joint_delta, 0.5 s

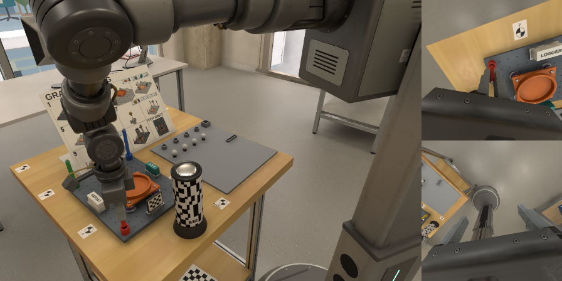R joints 134 35 -89 141 -76 42 -159, 330 -202 489, 0 0 -100, 0 -100 0, 110. L joints 77 109 -128 104 -39 -7 -11, 115 649 85, 0 0 -100, 100 -2 0, 11. Torso joints 944. Base. Camera -428 604 601, 80 -28 -53, -34 -94 -1

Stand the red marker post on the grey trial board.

R502500500498499503497500 L514493475493512498500489 T498 B500500500
